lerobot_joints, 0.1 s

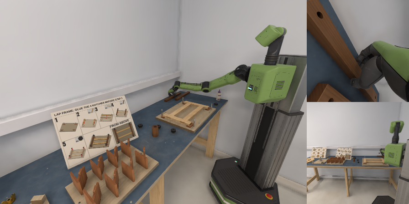R joints 31 50 54 -70 16, 452 -714 20, -40 -35 -84, 66 -75 0, 30, tips 15 24 125, 24 69 126, 6 69 126, -10 40 67. Torso joints 640. Base. Camera 926 757 567, -15 -92 -37, -98 17 -3
{"j1.pos": 30.9, "j2.pos": 49.9, "j3.pos": 53.7, "j4.pos": -70.3, "j5.pos": 16.3, "grip.pos": 32, "thumb_x.pos": 15.1, "thumb_y.pos": 23.9, "thumb_z.pos": 124.6, "index_x.pos": 23.8, "index_y.pos": 69.1, "index_z.pos": 125.6, "middle_x.pos": 6.1, "middle_y.pos": 69.1, "middle_z.pos": 125.5, "ring_x.pos": -10.0, "ring_y.pos": 40.1, "ring_z.pos": 66.6, "t1.pos": 640.4, "forward.pos": 0.0, "left.pos": 0.0, "turn_left.pos": 0.0}

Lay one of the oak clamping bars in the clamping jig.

{"j1.pos": 31.0, "j2.pos": 49.9, "j3.pos": 53.7, "j4.pos": -70.3, "j5.pos": 16.3, "grip.pos": 13, "thumb_x.pos": 17.2, "thumb_y.pos": 49.0, "thumb_z.pos": 117.1, "index_x.pos": 21.8, "index_y.pos": 55.2, "index_z.pos": 122.1, "middle_x.pos": 6.1, "middle_y.pos": 56.2, "middle_z.pos": 121.0, "ring_x.pos": -9.9, "ring_y.pos": 40.2, "ring_z.pos": 62.3, "t1.pos": 640.4, "forward.pos": 0.0, "left.pos": 0.0, "turn_left.pos": 0.0}
